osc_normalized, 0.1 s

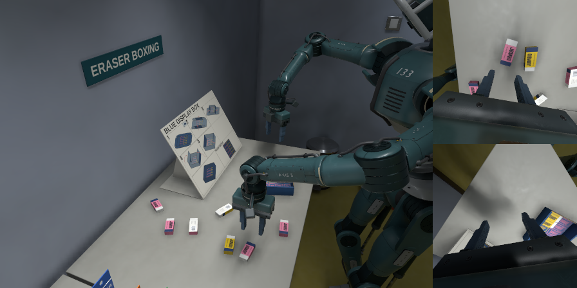R 441 -217 112, 0 0 -100, -64 77 0, 71. L 528 286 67, 0 0 -100, 95 -33 0, 44. Base. Camera 539 937 728, 12 -86 -50, -99 -12 -3

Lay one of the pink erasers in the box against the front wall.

[0.000, 0.000, 0.000, 0.000, 0.000, 0.000, -0.28, 0.016, 0.056, -0.038, -0.002, 0.002, -0.012, 0.21, 0.000, 0.000, 0.000]
